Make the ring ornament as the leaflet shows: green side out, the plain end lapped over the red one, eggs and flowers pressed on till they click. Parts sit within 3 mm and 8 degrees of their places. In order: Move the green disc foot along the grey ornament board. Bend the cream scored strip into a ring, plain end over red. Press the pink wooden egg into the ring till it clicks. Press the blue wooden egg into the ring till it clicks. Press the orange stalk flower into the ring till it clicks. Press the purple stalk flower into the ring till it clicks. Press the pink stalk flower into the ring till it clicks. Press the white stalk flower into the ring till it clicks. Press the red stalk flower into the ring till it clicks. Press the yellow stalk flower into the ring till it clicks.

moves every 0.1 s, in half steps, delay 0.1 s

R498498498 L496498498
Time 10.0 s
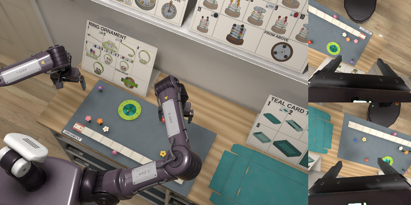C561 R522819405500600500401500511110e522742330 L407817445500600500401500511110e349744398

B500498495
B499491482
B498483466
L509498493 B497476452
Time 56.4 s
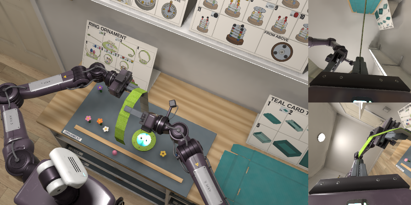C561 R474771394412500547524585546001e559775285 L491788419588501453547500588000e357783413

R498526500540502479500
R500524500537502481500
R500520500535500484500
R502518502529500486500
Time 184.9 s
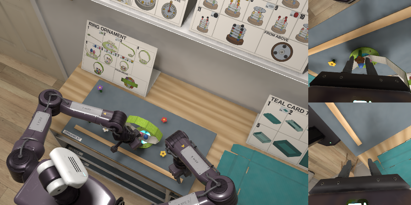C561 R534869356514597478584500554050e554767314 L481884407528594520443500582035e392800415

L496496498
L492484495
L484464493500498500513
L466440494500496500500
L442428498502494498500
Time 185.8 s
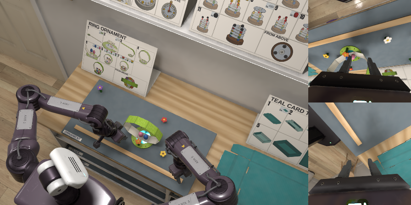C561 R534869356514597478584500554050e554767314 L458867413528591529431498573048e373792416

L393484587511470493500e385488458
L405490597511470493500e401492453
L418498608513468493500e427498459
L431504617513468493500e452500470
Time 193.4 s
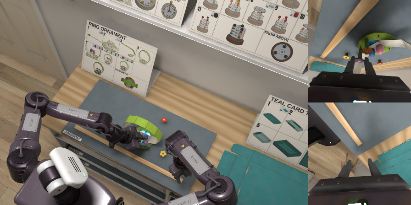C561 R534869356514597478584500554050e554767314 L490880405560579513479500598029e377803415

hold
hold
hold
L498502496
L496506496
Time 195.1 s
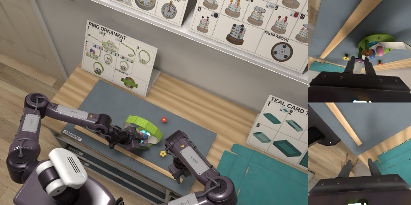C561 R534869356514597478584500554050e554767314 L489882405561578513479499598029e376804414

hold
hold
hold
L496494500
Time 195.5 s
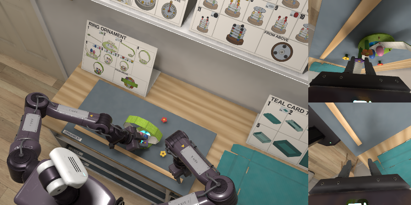C561 R534869356514597478584500554050e554767314 L490882405560579513479500598029e377804414

L496490500
L496490500
hold
hold
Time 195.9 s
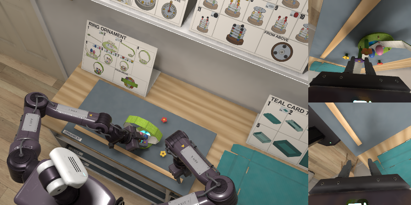C561 R534869356514597478584500554050e554767314 L489881405560579513479500598029e376804414

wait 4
L502500496
L504502496
hold
L498500498
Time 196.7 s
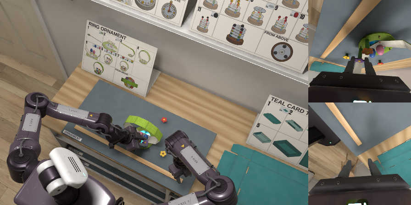C561 R534869356514597478584500554050e554767314 L490881404560579513479500598029e377804414

hold
hold
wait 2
L498500500
L496502500
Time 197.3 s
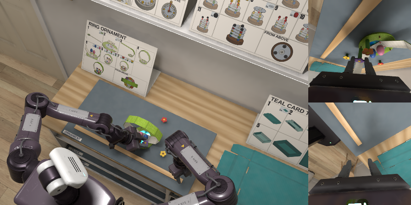C561 R534869356514597478584500554050e554767314 L490881404560579513479500598029e377804414

hold
L498502498
hold
L500502498
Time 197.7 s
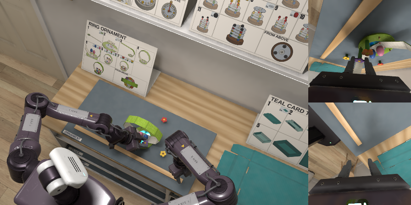C561 R534869356514597478584500554050e554767314 L490882404560579513479500598029e377805414

L498504500
L498506500
L496508500
L496510498
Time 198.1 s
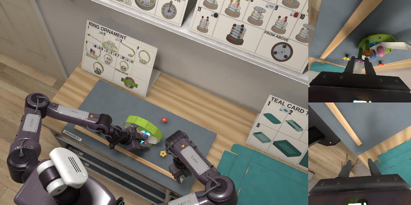C561 R534869356514597478584500554050e554767314 L490883404561578513479500598029e377805414

L496508498
L498504498
hold
hold
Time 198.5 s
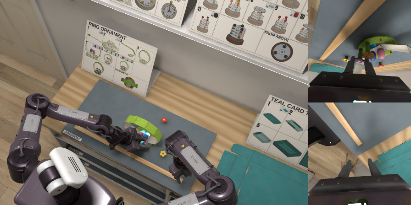C561 R534869356514597478584500554050e554767314 L490884404561578513479500598029e377806414

hold
L498502498500500500514
L498502498500500500506
hold
hold
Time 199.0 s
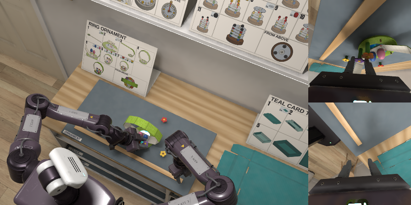C561 R534869356514597478584500554050e554767314 L490884404561578513479500598031e377806414

hold
L498498500
L492490497
L480474495
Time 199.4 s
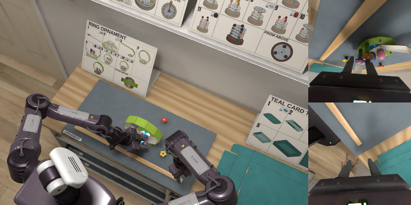C561 R534869356514597478584500554050e554767314 L490885404561579513479500598035e377806414

L460454493500502500513
L433438489500506502500e436458499
L405438489500514502500e407450487
L382452494500522504500e384452470
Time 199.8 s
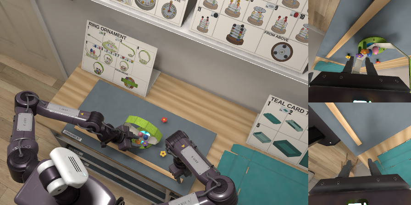C561 R534869356514597478584500554050e554767314 L479874402560579511483500598040e368801414

L371464503500528504500e373454451
L369472513500532504500e378458435
L372478525500534504500
L375482541502536504500
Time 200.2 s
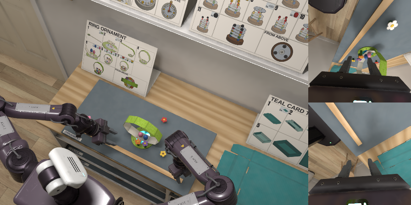C561 R534868356514597478584500554050e554767314 L451866404559581498504499600048e340790403

L380490557502536506500
L389498572500536506500
L400506585500536506500
L411512596500534506500
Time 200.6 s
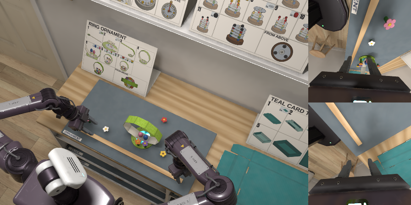C561 R534868356514597478584500554050e554767314 L423865421553583482534499594048e327786391

L422516605500532504500e544496551
L434522610502530504500e566494563
L458528587502524504500
L487534543502514502500
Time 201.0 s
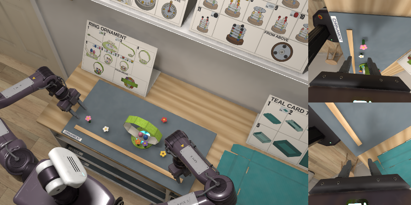C561 R534869356514597478584500554050e554767314 L409869441546584472551500586048e335785399

L503530510502506502500
hold
hold
hold
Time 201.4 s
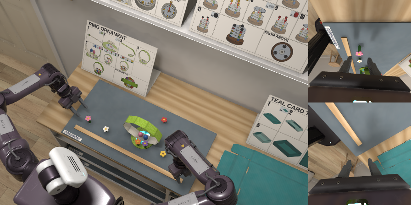C561 R534868356514597478584500554050e554767314 L409874444544585470555500583048e341786404

L500500500
hold
hold
hold
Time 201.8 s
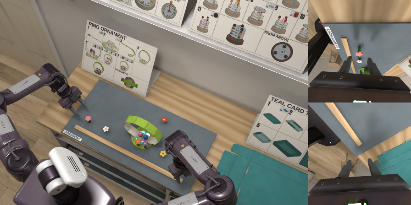C561 R534869356514597478584500554050e554767314 L409874444544585470555500583048e342786404

hold
hold
L502498496
hold
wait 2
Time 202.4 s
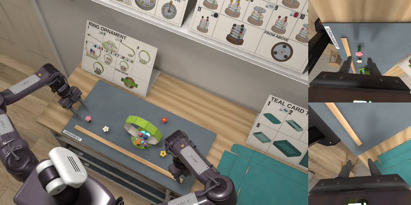C561 R534869356514597478584500554050e554767314 L409874444544585470555500583048e342786404

L511516489
L520534479500502500494
L522538479
L517532483
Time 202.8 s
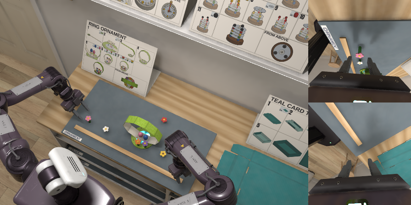C561 R534868356514597478584500554050e554767314 L412879442544585470556501583048e342788405

L515528487502500500504
L513524489
L509514491
hold
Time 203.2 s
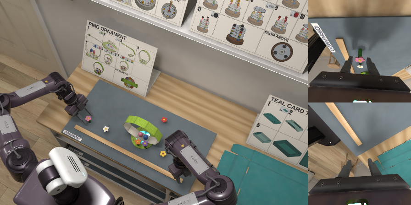C561 R534869356514597478584500554050e554767314 L415886439544585470556500583042e344791406

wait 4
L500498498500500500460
L500498498500500500460
L500498498500500500460
L500498498500500500464
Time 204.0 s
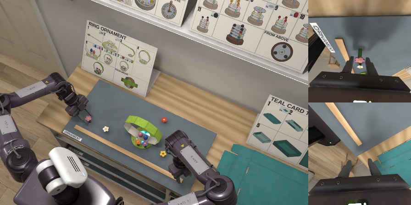C561 R534869356514597478584500554050e554767314 L416886439544585470556500583030e344791406

hold
hold
L500490498
L498474498
L500456496
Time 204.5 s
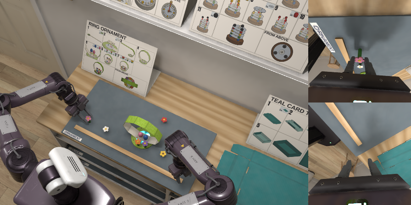C561 R534869356514597478584500554050e554767314 L416885439544585470556500583029e344791406

L503438492
L505440480506514498500
L509456463516542497500
L514472451522560498500e511478509
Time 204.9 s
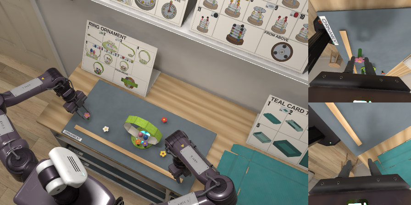C561 R534868356514597478584500554050e554767314 L416874438543585470559498580029e340787404

L518480447522564498500
L518484447522564496500
L518486449522564496500
L519486455522564498500
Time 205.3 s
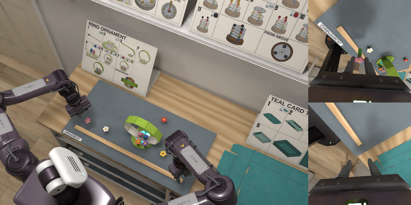C561 R534869356514597478584500554050e554767314 L419869427531590468589485543029e342783405

L521488457522564498500
L523488460520564497500
L525490462518566497500e543480521
L527492466518566499500
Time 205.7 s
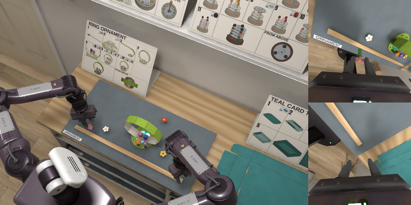C561 R534869356514597478584500554050e554767314 L424867418518594472598480492029e347781408

L526492468518564499500e551474522
L528492470518564501500e557464522
L530494474518566501500e563468521
L532496478516566503500e567472519
